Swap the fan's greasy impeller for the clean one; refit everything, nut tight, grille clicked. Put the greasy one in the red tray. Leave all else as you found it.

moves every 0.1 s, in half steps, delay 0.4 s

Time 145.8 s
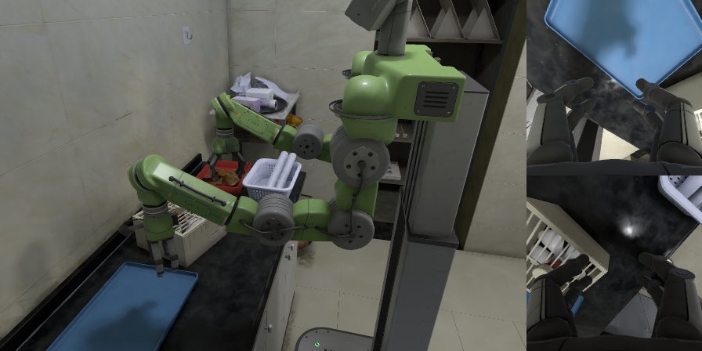C526 R469643549500600500596500529071t518457646i518543647m482543646r482456646e540604531 L437653439500600500455500589060t518538646i518462646m482462646r482537646e510616431

hold
hold
hold
hold
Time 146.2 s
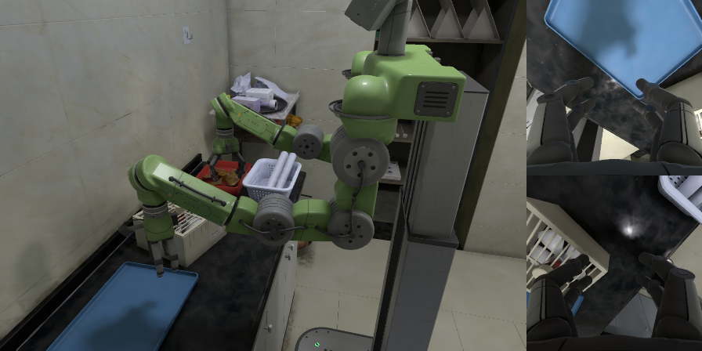C526 R469643549500600500596500529071t518457646i518543647m482543646r482456646e540604531 L437653439500600500455500589060t518538646i518462646m482462646r482537646e510616431

hold
hold
hold
hold
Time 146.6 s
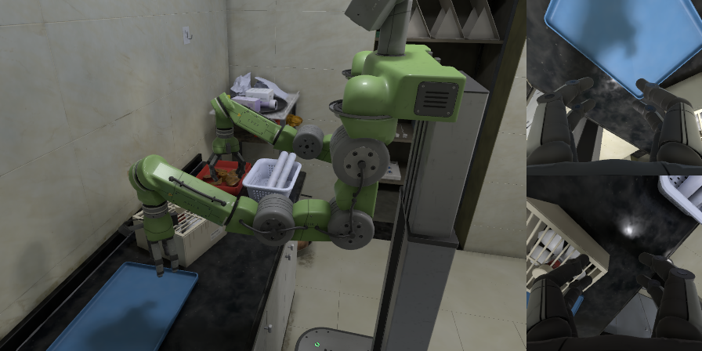C526 R469643549500600500596500529071t518457646i518543647m482543646r482456646e540604531 L437653439500600500455500589060t518538646i518462646m482462646r482537646e510616431

done
